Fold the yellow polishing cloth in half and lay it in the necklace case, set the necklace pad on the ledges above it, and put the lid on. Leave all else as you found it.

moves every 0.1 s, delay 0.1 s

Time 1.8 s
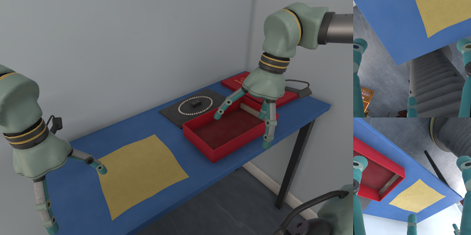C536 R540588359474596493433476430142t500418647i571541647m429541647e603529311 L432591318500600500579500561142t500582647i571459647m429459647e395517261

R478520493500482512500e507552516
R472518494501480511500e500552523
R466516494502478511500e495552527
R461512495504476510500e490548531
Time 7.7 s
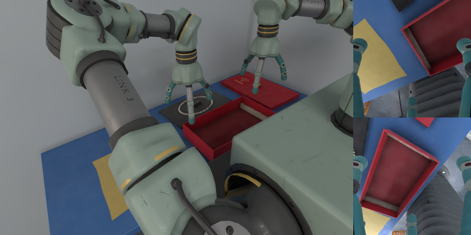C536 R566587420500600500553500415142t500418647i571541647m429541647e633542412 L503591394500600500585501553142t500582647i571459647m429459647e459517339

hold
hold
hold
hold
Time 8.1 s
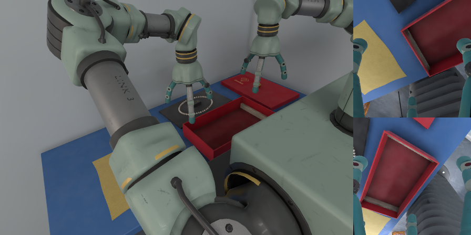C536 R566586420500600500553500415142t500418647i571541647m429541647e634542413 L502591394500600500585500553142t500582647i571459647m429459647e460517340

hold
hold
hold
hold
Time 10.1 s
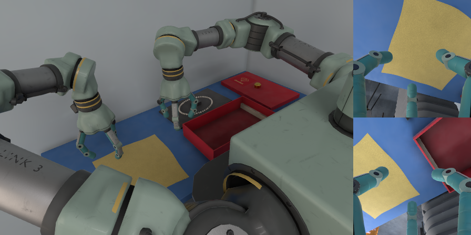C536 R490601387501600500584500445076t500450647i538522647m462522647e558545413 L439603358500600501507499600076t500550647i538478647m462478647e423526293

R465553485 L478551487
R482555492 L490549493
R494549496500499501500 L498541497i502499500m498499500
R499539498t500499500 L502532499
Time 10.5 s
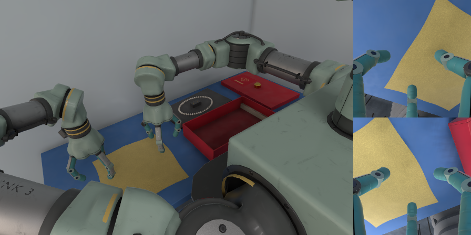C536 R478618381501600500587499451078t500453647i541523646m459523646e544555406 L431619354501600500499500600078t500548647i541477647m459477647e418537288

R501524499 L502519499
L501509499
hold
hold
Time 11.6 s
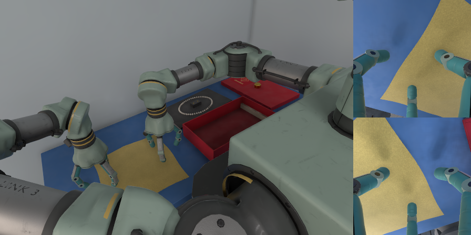C536 R478626381500600500587500451079t500452647i541524646m459524646e543562406 L431626353500600500499500600080t500548647i541476646m459476646e417542289

hold
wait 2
R502501500 L501501500
R502507501 L502507501500500501500
R503511501 L502512501
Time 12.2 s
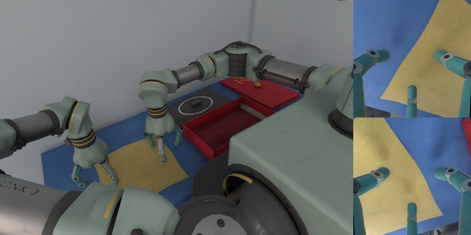C536 R478626381500600500587500451079t500452647i541524646m459524646e544562406 L431626354500600500499500600080t500548647i541476646m459476646e417542289

R502511501 L502511501
R502508501 L501508500
R501505500 L501504499
R501504499 L501503499
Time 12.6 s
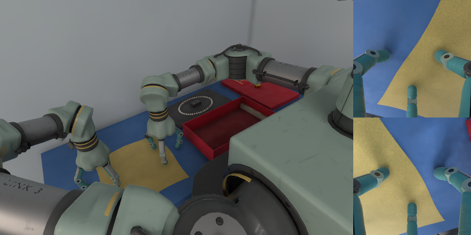C536 R478630382500600500587500451079t500452647i541524646m459524646e544564407 L432630354500600500499500600080t500548647i541476646m459476646e417544291

L501503499
hold
R501503500m499501501
hold
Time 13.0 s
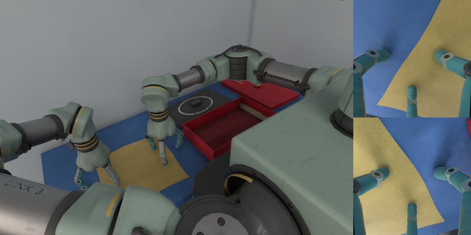C536 R478630382500600500587500451079t500452647i541523646m459524646e544565407 L432630354500600500499500600079t500548647i541476646m459476646e417544291

R501502500i501501501 L501502499m499500501
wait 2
Rt500505500i496498500m504498500 Lt500495500i496503500m504502501
R501502499m504497500 L502502500
R500502498t500505500i496497500 Lt500495500m504503501
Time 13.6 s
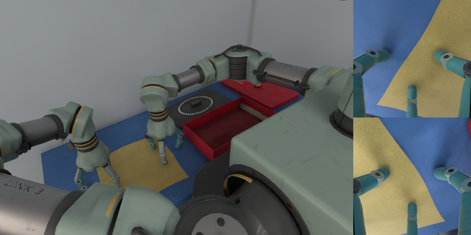C536 R478630382500600500587500451078t500453647i541524647m459524646e544565407 L432630354500600500499500600077t500546647i541477646m459476646e417544291

Rt500505500i496497500 L502502500t500495499i496502500m504503500
R499502498t500505500i496497500m504497500 L502502500t500495500i496502500
Rt500505500m504497500 L503502500t500495500i496502500m504504500
R499503498t500505500i495498500m500499500 L503502501t500495500m499501500
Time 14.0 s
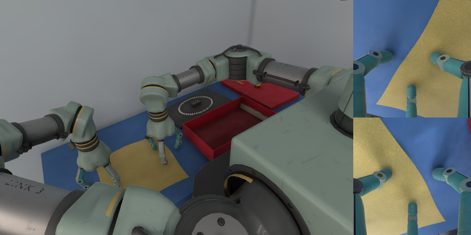C536 R478630381500600500587500451073t500457647i538522647m461524646e544565406 L432630354500600500499500600070t500541647i537479646m461476646e417544291

R499502498t500505500i495498500m499499500 L503502501t500495500i496502500
R498502498t500506500i495498500 L503502501t500495500i496502500
Ri496497500 L504502500t500495500
R499502497t500506500i496497500 L504502500t500495500i496503500
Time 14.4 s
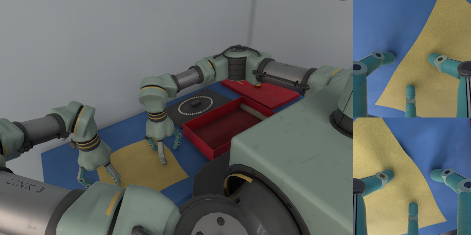C536 R477630381500600500587500451069t500460647i535521647m461525646e543565406 L433630355500600500499500600065t500537647i533480646m461474646e417544292

R499503497t500506500i496497500 L505502500t500494500i496503500
R499502497t500506500i495497500 Li496503500
R499502496t500503500i495497500 L505502499t500494500i496502500
R499502496t500501499 L505502499t500494500i496502500
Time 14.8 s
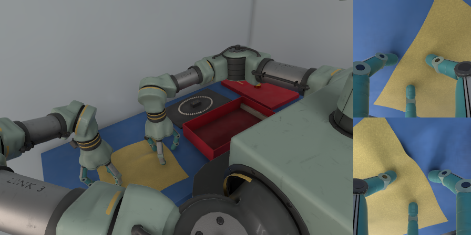C536 R477630381500600501587501450063t500464647i532519647m461524646e543565406 L433630356499600501499499600059t500533647i529483646m462475646e417544292

R499502496i495497499 Lt500494500i496502500
R499502496i495497500 L505502499t500494499i496502500
R498502497 Lt500499499i496502500
R498502497 L504503499i496502500
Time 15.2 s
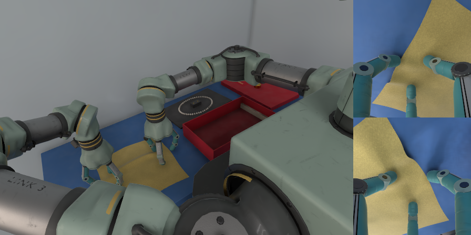C536 R476630381500600500587500451061t500464646i531517647m462524646e542564405 L434630356499600501499499600052t500528647i525486646m462476646e417544292

R498502497i494497499 L504502499i496502500
R498502497 L504502500i496502500
R498502497i493497499 L505502500
R498502497 L505503501
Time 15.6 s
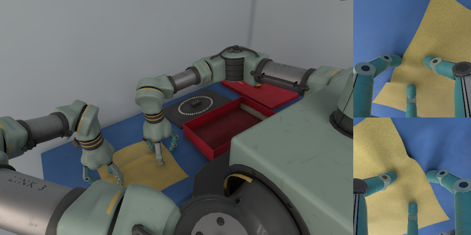C536 R476630380501600501587500451059t500465646i528516647m463524646e541564404 L434630356499600500499500600051t500529646i524486647m463477646e417544293

Ri496498500 L505502501i495503500
R498502498i496498500 L505502501
R498502498 L505502500
R497502498 L505503500t500495498i490505496m507505499
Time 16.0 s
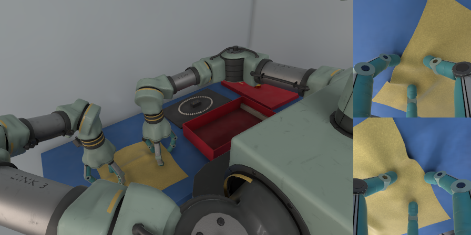C536 R475630380501600500587500451058t500465646i527515647m462524646e540564404 L435630356498600500499500600054t500529646i527485648m461477646e418543294

R497502497i495497500 L505502500t500488496i481510491m516510497
L504502501t500483493i474514486m524514493
Ri494496499 Lt500486495i481511490m521513494
Lt500490497i488507495m515509495
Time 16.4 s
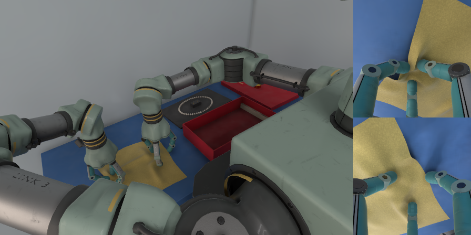C536 R474630380501600501587499451060t500465646i528516648m461523646e540564403 L436630357499600500499500600017t500515641i507496639m478487642e418544295

L501498500500500500500t500493499i494504499
Lt500492498i493504498m506504498
Lt500491497i492505497m508504498
Lt500490496i491506496m509504497
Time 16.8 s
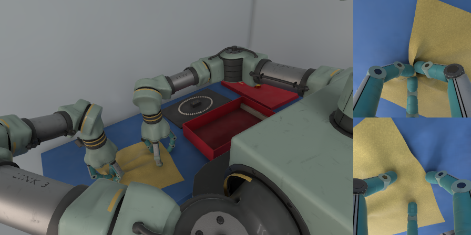C536 R474630380501600501587499451060t500465646i528516648m461523646e539564403 L436630357499600500499500600008t500512643i503498639m483491641e418544295

Rt500501500i495497498m502498500 L501500499t500489495i490506495m510505496
R499502498t500508498i487492495m511493498 L502501499t500488495i489507495
Rt500515496i479488491m519488496 L502502499i489507494m510506495
R499501498t500518495i479488490m523485494 L502502500t500487494m511506495
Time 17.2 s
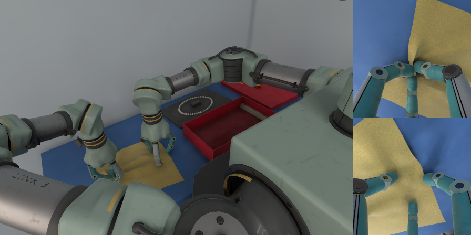C536 R474630379501600500587499451049t500468645i521512645m465522645e539564403 L436630357499600500499500600007t500512644i503497641m483491643e418544295

Rt500515495i484491492m519487494 L503502500i488508492
Rt500511497i489494496m513492495
R501499499t500508498i492496498m509495497 Lt500486493i487508492m512507494
Rt500507499
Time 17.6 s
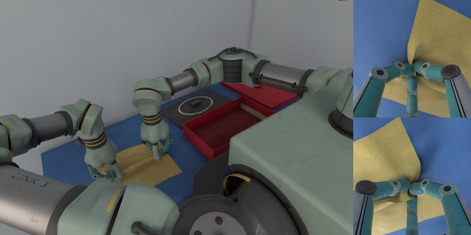C536 R473631379500600500587500451007t500485641i502502637m486508640e539565403 L436630357499600500499500600007t500511644i503497641m483490643e418544295

Rt500508498i493495498m506497499
Rt500509497i492495497m507496498 Li487509491
Rt500510496i491494496m509495497 Lm513507494
R502498500t500511496i490493495m510494496 L502500499
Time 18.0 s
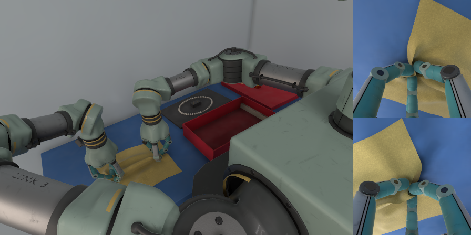C536 R473630379500600500587500451005t500486643i501502640m486508642e539565403 L436630357499600500499500600007t500511645i503497642m483491643e418544295

R502494500t500512495i490493494m511494495 L502496499
R502489500i489492493 L502491499
R501483500t500513494m512493493 L502485499
R501479499i488492492 L502480499t500486492i486509491
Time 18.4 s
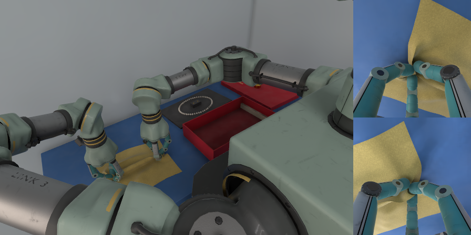C536 R473629379500600500587500451005t500487644i501502641m486508643e539564403 L437629357499600500499500600005t500511645i502497642m486492642e418543295

R501477499t500513494 L501479499500500499500t500485492i486510491
R502480499i488491491 L501480499
Rt500514493m513493493
Ri487491491m513492493 Lm510504495
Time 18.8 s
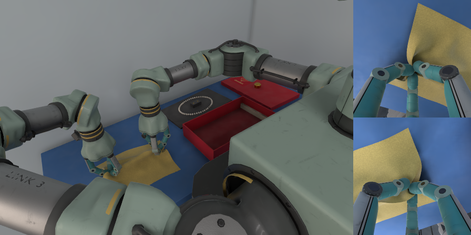C536 R473622379500600500587500451005t500487645i501503642m486508643e539560403 L437623357500600500499500600003t500510645i502497643m487494642e418540293

Lt500484492i485511490
R501498500i487490490 L501498500
Rt500515493m514492492 Lt500484491i485511489m510505495
Lt500483490i484512488m511505494
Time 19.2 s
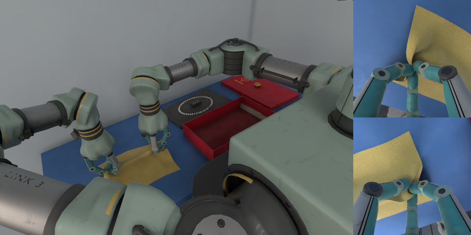C536 R473621379500600500587500451005t500487645i501502642m487508644e540559403 L437622357501600500499500600003t500510646i502496643m487494642e418540293

Ri486490490
Rt500515492
Rm514491491
R503488501i485489489m515491491 L502489500
R505473503 L504473502
R507454505 L506454505
R509441506t500516492 L508441507
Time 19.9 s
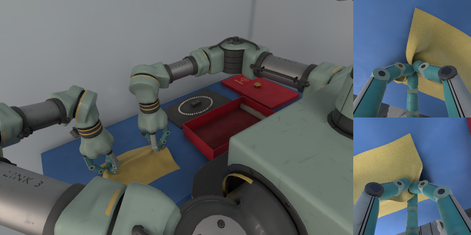C536 R474619379500600500587500451005t500488646i501503643m486508644e540556403 L437620357501600500499500600003t500510646i502496643m488494642e419538293

R512434510m515491491 L511434510
R517433516t500516491 L515433513
R525441525500498500500t500516491 L523440522499502500500e521465521
R535452534500495500500m516490490 L532450531499504500500
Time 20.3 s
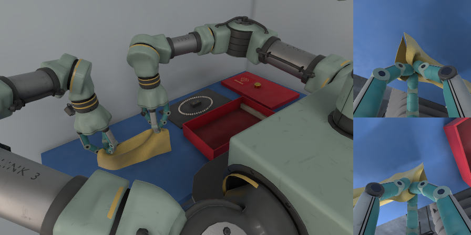C536 R477599382500600500587500451005t500488646i501503643m486508644e544543404 L439600360500600500499500600003t500510646i502496643m488494642e422528293

R543468543500492500500 L540465541499506501500
R548482548500490500500 L546479546500508501500
R550492551500490499500e549499521 L549490549500508500500
R550496551500490499500e550501519 L550496550500508500500
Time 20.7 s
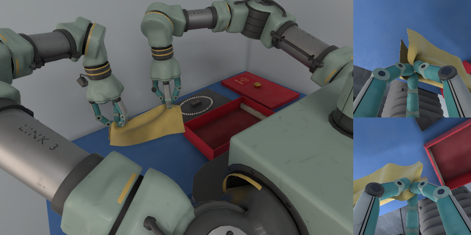C536 R488587396499600500590501457005t500488646i501503643m486508644e557534410 L450587372500600499505501600003t500510646i502496643m488495642e431519306

R550498551500490499500 L550499550500508500500
R551499551500490500500 L550500550501508500500
R552499551500491500500 L550500550501508500500
R551498551500491500500 L550500550501508500500
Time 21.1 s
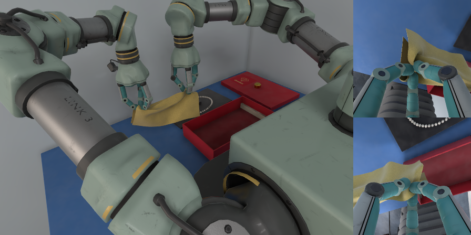C536 R503586413500600500595500468005t500488646i501503643m486508644e574534416 L465586390500600499514501599003t500510646i502496643m488495642e442519324

R551498551500491500500i485489488 L549500550500508500500
R550499551500491500500 L549500550501508500500
R550499551500490500500 L549501550501509500500
R550500551501490499500 L548503550501509500500
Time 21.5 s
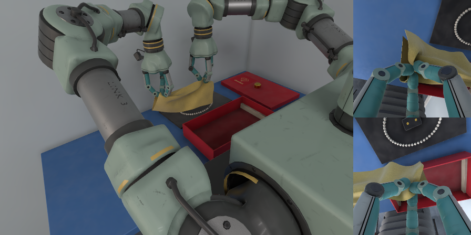C536 R519586431500600499598500478005t500488646i501503643m486508644e589533419 L481586407500600499523501597003t500510646i502496643m488495642e458521341

R547509547501491499500 L544514545501508500500
R541523541501492499500 L536530537501506501500
R530541530500494500500 L524547525
R517556517 L512560513
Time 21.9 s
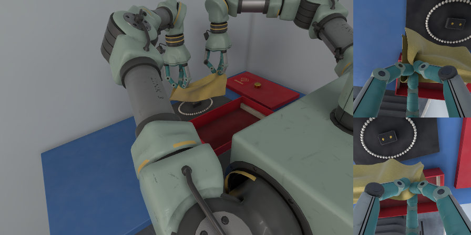C536 R534589448500600500599500488005t500488646i501503643m486508644e599535419 L496589423500600499532501595003t500510646i502496643m488495642e477529355

R511559501 L506560497
R511554485 L508552481
R516538473t500517491 L513535470501500500500
R520522466501500500500 L517520464
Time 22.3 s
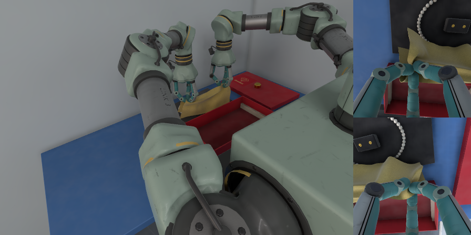C536 R539607451500600499600500491005t500488646i500503643m486508644e604545422 L500608426500600499533501594003t500510646i502496644m488496642e478539359

R521509464 L518509463
R521504464 L517504463
R519504465 L516505465
R519506467 L515509466
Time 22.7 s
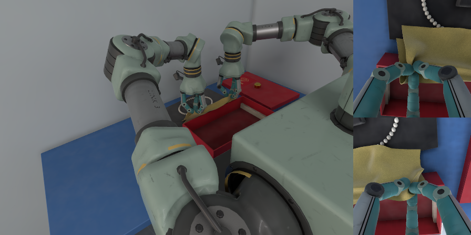C536 R546613441500600500600500492005t500488646i500503643m486508644e614549421 L508613415500600500534500594003t500510646i502496644m488496642e472538356

R517512469 L513515469
R516519471 L512521471
R514524474 L511526474
R514527475 L510528475
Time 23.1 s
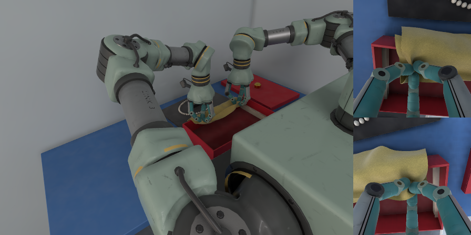C536 R552617431500600500600500492005t500488646i500503643m486508644e622551419 L513617405500600500534500594003t500510646i503496644m488496642e469538355

R515523473 L512524473
R517517470 L513517470
R518509467 L515510467
R519504466 L516506465
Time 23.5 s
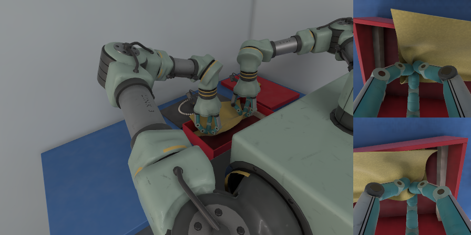C536 R557625423500600500600500492005t500488646i500503643m486508644e627556418 L518625398500600500534500594003t500510646i503496644m488496642e468541355

R516501471 L513503470
hold
R505499491
hold
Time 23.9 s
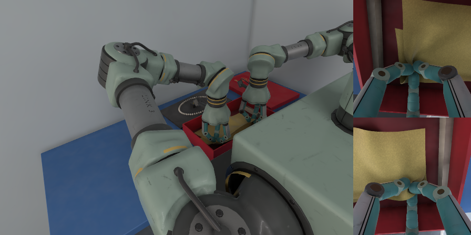C536 R563627415500600500600500492005t500488646i500503643m486508644e632558416 L524626389500600500534500594003t500510646i503496644m488496642e468541355

L498500497
hold
R499496498t500516491i486489489m515491491 L498499497t500484491i484512488m510502495
R496490499t500506496i497496496m507496496 L498493500t500500498i500502498m498496501
